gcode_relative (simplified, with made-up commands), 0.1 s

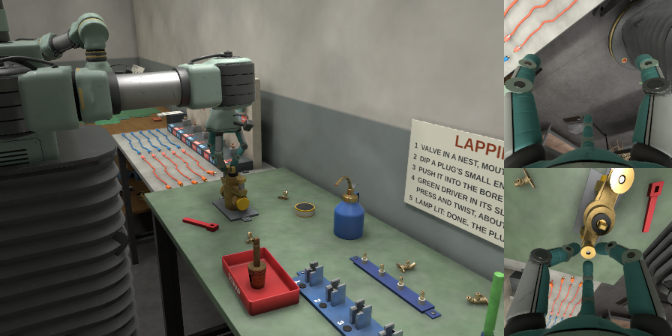R 498 47 115, 0 0 -100, -99 15 0, 27, tips 0 -22 147, 19 10 147, -19 11 146. L 248 409 221, 0 0 -100, 0 -100 0, 142, tips 0 82 147, 71 -41 147, -71 -41 147. Base. Camera 104 -958 468, 40 86 -32, 90 -43 -3

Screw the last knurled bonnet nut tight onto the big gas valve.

T1 G91 G1 X0.0 Y0.0 Z0.0 A0.0 B0.0 C12.5 S28.0
